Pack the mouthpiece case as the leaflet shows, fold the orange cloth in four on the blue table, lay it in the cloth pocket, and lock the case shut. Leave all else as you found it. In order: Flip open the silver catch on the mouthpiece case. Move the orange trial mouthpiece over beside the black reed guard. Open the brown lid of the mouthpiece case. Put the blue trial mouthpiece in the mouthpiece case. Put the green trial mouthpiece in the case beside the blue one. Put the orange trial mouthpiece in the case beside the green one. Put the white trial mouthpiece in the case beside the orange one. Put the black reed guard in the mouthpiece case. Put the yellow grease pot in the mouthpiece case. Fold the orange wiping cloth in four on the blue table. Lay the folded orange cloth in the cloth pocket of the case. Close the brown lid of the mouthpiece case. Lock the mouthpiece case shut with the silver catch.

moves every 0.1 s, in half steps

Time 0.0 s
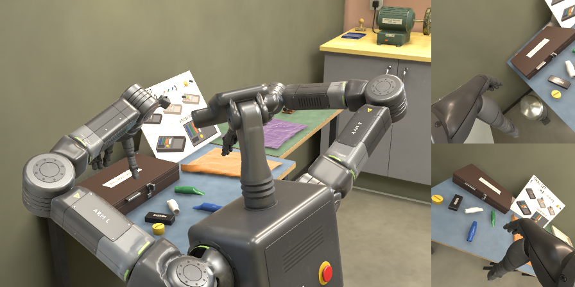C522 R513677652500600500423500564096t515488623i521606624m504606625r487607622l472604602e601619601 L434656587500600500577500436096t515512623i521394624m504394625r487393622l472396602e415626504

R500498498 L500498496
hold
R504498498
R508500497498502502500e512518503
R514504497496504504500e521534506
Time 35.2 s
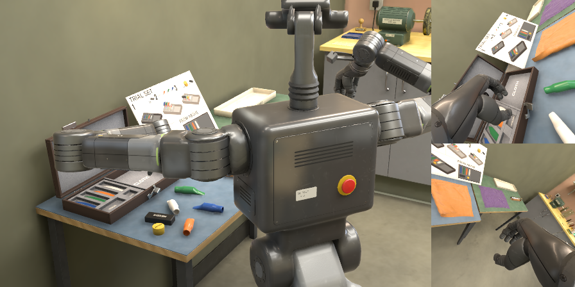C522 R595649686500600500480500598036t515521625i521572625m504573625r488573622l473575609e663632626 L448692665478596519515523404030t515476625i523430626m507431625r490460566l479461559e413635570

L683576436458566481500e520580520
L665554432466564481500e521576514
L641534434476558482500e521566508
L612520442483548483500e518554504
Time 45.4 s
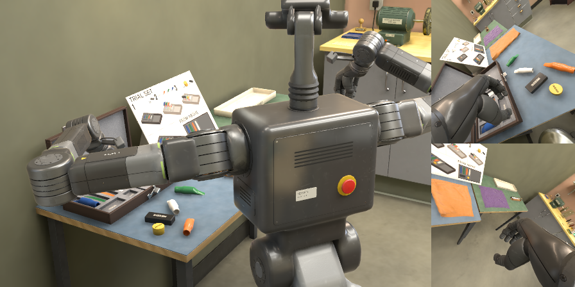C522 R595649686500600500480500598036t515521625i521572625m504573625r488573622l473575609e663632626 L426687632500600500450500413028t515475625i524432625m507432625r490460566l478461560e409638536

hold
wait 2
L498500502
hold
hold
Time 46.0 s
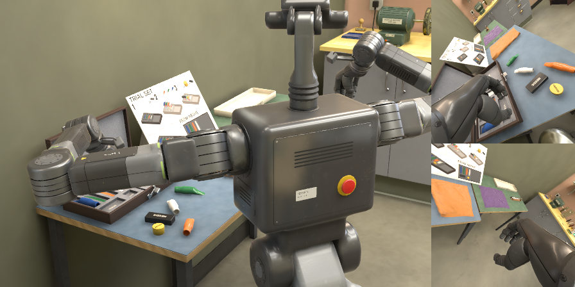C522 R595649686500600500480500598036t515521625i521572625m504573625r488573622l473575609e663632626 L425687633500600500450500413028t515475625i524432625m507432625r490460566l478461560e409638536

hold
B501499500
B506494498
B515485493
B526475489
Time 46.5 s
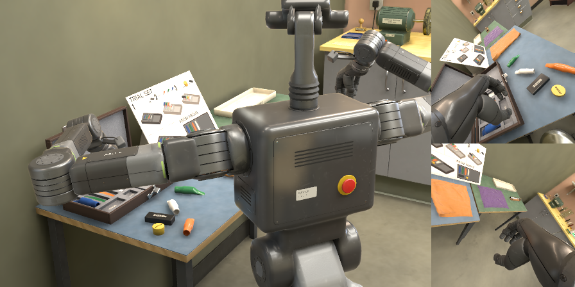C522 R596648688500600501480499598036t515521625i521572625m504573625r488573622l473575609e665632629 L427687636500600501449501414028t515475625i524432625m507432625r490460566l478461560e410638541

B534466485
B539460484
R502502506500500500500 B542458482
B540460483
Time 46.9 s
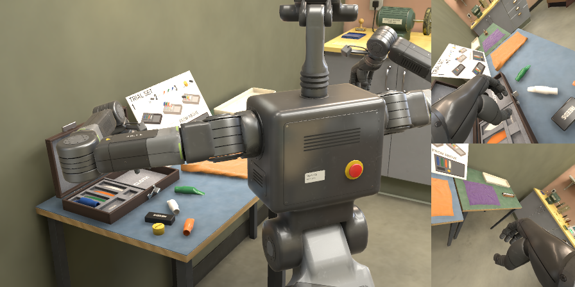C522 R613649708500600500485500599036t515521625i521572625m504573625r488573622l473575609e678632644 L441687664500600500445500416028t515475625i524432625m507432625r490460566l478461560e418638568

B535465485
B527473489
B517483493
hold
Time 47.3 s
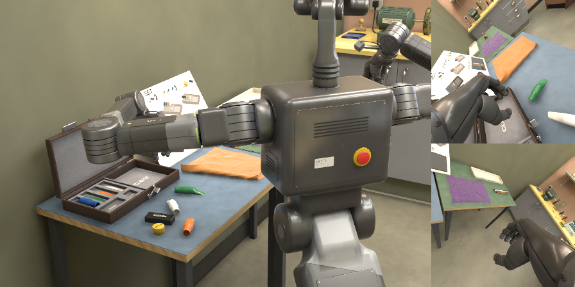C522 R625649722500600500489500599036t515521625i521572625m504573625r488573622l473575609e688632655 L452687684500600500442500418028t515475625i524432625m507432625r490460566l478461560e426638588

hold
R495494490
hold
hold
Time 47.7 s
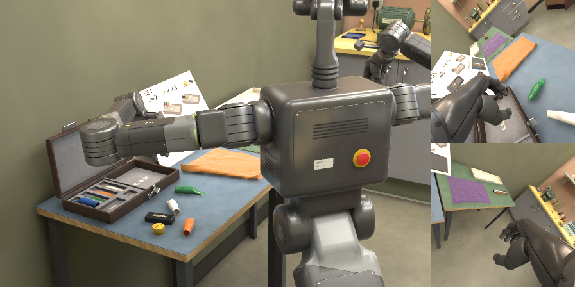C522 R624648719500600501489499599036t515521625i521572625m504573625r488573622l473575609e688632655 L451687682500600500442501418028t515475625i524432625m507432625r490460566l478461560e426638588

hold
hold
hold
hold
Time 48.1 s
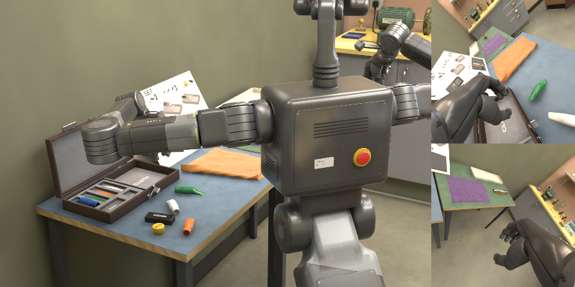C522 R625649721500600500489500599036t515521625i521572625m504573625r488573622l473575609e688632655 L452687683500600500442500418028t515475625i524432625m507432625r490460566l478461560e426638588

L502500498500508500500t500503500i500497500m500496500
L504502498500516500500t500504500i500496500
L508504499500528500500
L508506497500536500500
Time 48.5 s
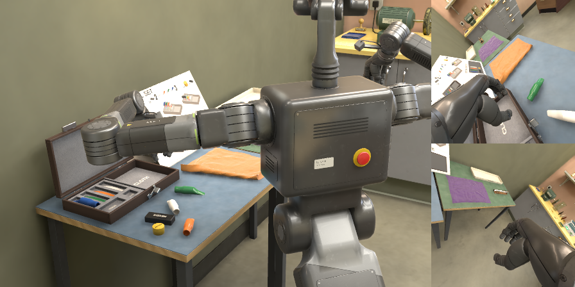C522 R625649720500600501489499599036t515521625i521572625m504573625r488573622l473575609e688632655 L452688682500600500434500425035t515478625i524428625m507428625r490460566l478461560e426639590

L510506497500540500500
L510506497500540500500
L512506497500542500500
L510506497500542500500
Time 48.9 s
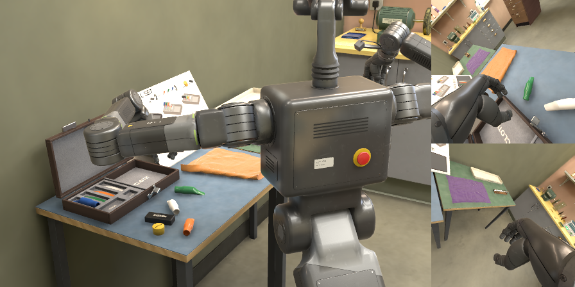C522 R625649721500600501489499599036t515521625i521572625m504573625r488573622l473575609e688632655 L454689682500600500416500445036t515479625i524428625m507428625r490460566l478461560e427641595

L510506497500542500500
L510506497500542500500
L510506497500542500500
L510506497500542500500
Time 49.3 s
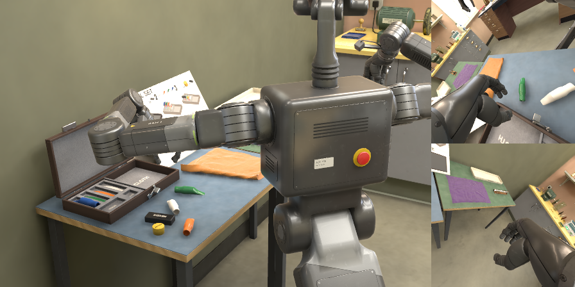C522 R625649721500600501489499599036t515521625i521572625m504573625r488573622l473575609e688632655 L456691681500600500404500472036t515479625i524428625m507428625r490460566l478461560e428644601

L512506497498542500500
L510506495498542500500e509502537
L510506495500542500500
L510506495500542500500
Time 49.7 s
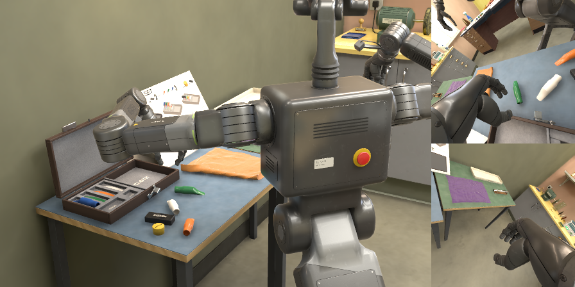C522 R625649721500600501489500599036t515521625i521572625m504573625r488573622l473575609e688632655 L458692681500600500400500500036t515479625i524428625m507428625r490460566l478461560e430645609

L512506495500542500500
L510506495500540500500
L510506497500542500500
L510506497500542500500
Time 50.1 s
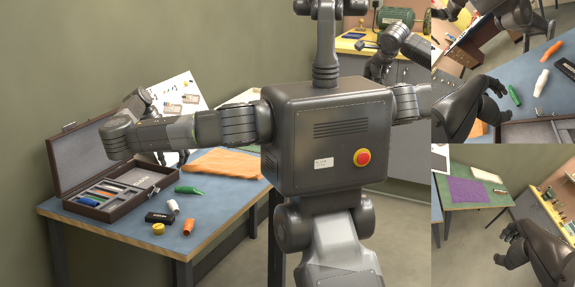C522 R625649721500600501489499599036t515521625i521572625m504573625r488573622l473575609e688632655 L460694680501600500404500528036t515479625i524428625m507428625r490460566l478461560e432646615

L510506497500542500500
L510506495500540502500
L510506495500542502500
L512506495500542500500e512494529
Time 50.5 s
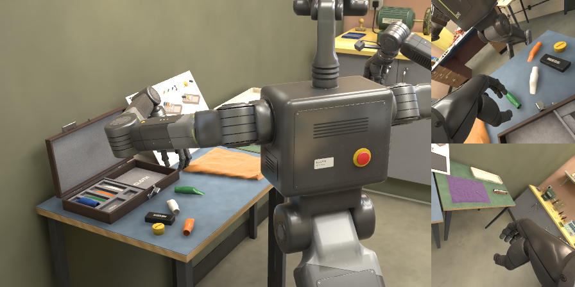C522 R625649721500600500489500599036t515521625i521572625m504573625r488573622l473575609e688632655 L462695680500600500416500554036t515479625i524428625m507428625r490460566l478461560e435647621

L512508495498542500500e510482527
L510506495500542500500e509474529
L510506495500542500500e508470527
L510506495500542500500e508466527
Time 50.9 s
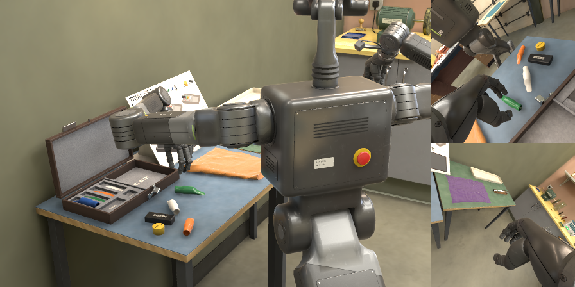C522 R625649721500600500489500599036t515521625i521572625m504573625r488573622l473575609e688632655 L464697679500600500435500576036t515479625i524428625m507428625r490460566l478461560e437643626

L510506495500542500500e510466527
L510506495500542500500e510470523
L510504497500542500500e512474525
L510506495500542500500e512480523
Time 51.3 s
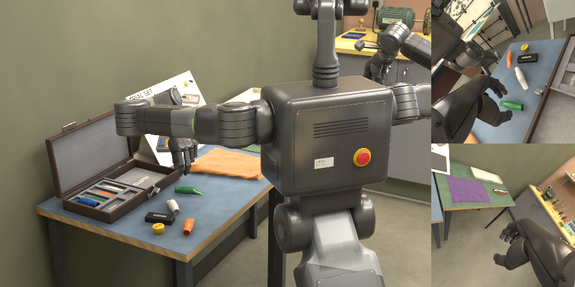C522 R625649721500600500489500599036t515521625i521572625m504573625r488573622l473575609e688632655 L466698678500600500460500591036t515479625i524428625m507428625r490460566l478461560e439637631

L510506495500542500500e512482519
L510506495500542500500e514478523
L510508495500540500500e511482517
L510508495500542500500
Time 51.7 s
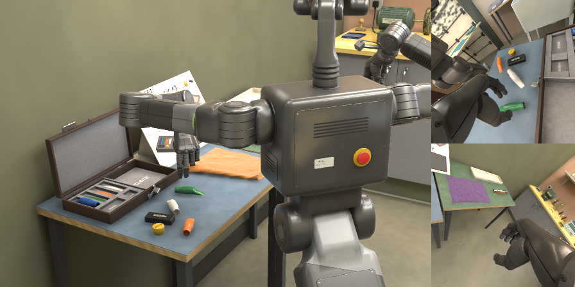C522 R625649721500600500489500599036t515521625i521572625m504573625r488573622l473575609e688632655 L468700678500600500487500599036t515479625i524428625m507428625r490460566l478461560e442633635

L511512493500542500500
L514516495500540500500e511494515
L512516495500532500500e511488515
L508512495500522500500e509486513
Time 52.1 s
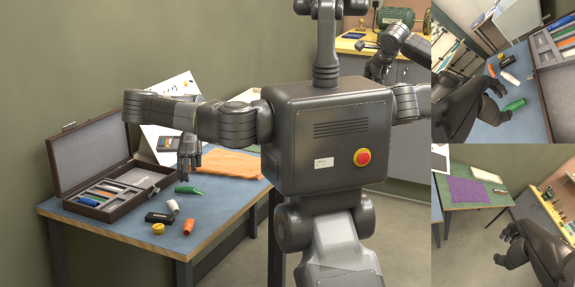C522 R625649721500600500489500599036t515521625i521572625m504573625r488573622l473575609e688632655 L471703677500600500514500599036t515479625i524428625m507428625r490460566l478461560e444632638

L504506496500512500500
hold
hold
hold
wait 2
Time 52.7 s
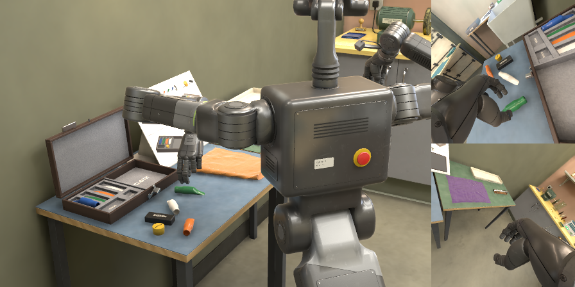C522 R625649721500600500489500599036t515521625i521572625m504573625r488573622l473575609e688632655 L471704677500600500519500598036t515479625i524428625m507428625r490460566l478461560e444631639

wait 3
L500514498
L500530500
L500540500
L500540500
